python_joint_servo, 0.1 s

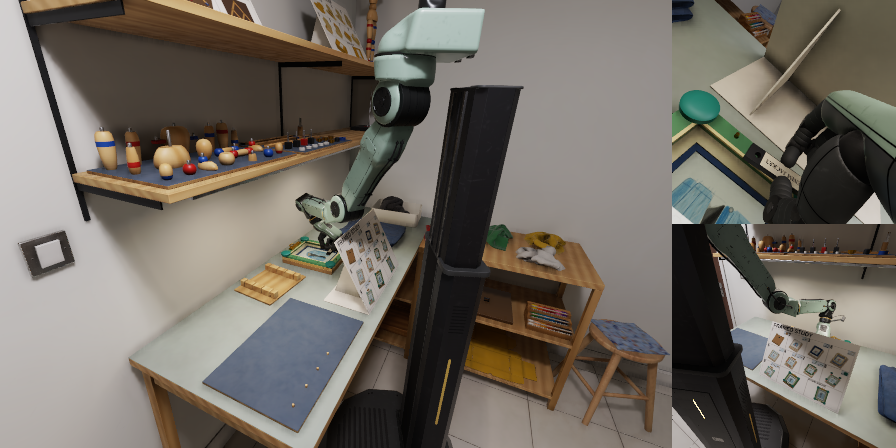R joints 55 27 56 -25 -110 136, 270 -442 79, 0 1 -100, -97 24 0, 5, tips 23 38 129, 25 70 130, 8 54 75, -14 52 68. Torso joints 820. Base. Camera 195 845 741, 4 -93 -38, -100 -6 3
arm.servo_j([0.967, 0.470, 0.974, -0.432, -1.927, 2.368])
arm.gripper.move(0.005)
arm.move_thumb(0.023, 0.038, 0.129)
arm.move_index(0.025, 0.070, 0.130)
arm.move_middle(0.008, 0.054, 0.075)
arm.move_ring(-0.014, 0.052, 0.068)
torso.move(0.820)
base.move(0.000, 0.000, 0.000)

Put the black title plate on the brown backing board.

arm.servo_j([1.021, 0.504, 0.892, -0.421, -1.898, 2.412])
arm.gripper.move(0.000)
arm.move_thumb(0.024, 0.043, 0.127)
arm.move_index(0.025, 0.065, 0.128)
arm.move_middle(0.008, 0.053, 0.076)
